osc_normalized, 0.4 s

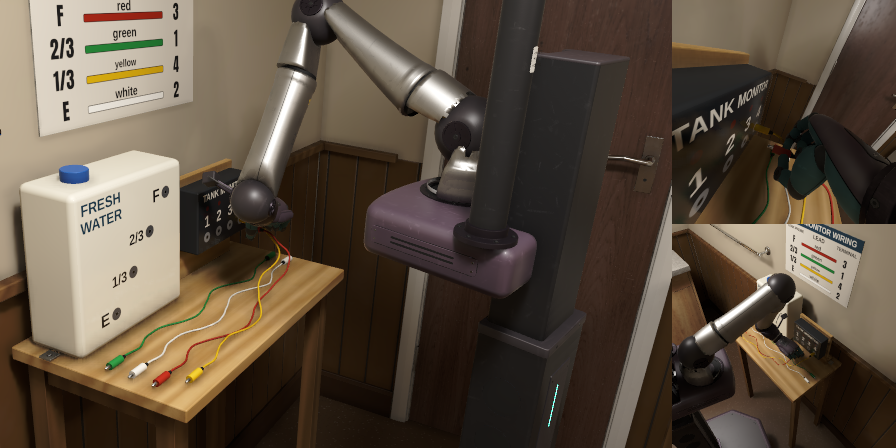R 489 41 896, 44 -23 -87, 19 -92 34, 0, tips 18 36 105, 19 58 107, 7 45 63, -10 42 56, -22 42 50. Base. Camera -423 996 1420, 56 -75 -35, -78 -62 8

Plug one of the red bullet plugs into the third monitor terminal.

[0.059, 0.015, -0.008, -0.007, 0.030, 0.000, 0.99, 0.000, 0.000, 0.000, 0.000, 0.000, 0.000, 0.000, 0.000, 0.000, 0.000, 0.000, 0.000, 0.000, 0.000, 0.000, 0.000, 0.000, 0.000]
